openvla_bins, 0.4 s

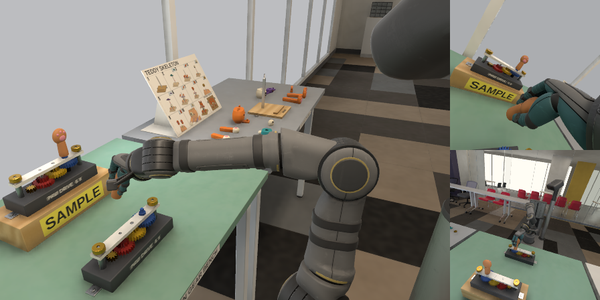R -244 80 736, -35 73 59, -50 -68 54, 14, tips 13 22 105, 21 49 106, 5 49 106. Base. Camera 548, 0 -90 -44

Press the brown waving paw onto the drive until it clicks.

146 132 128 93 199 143 0 128 131 126 128 127 128 128 127 128 128 128 128
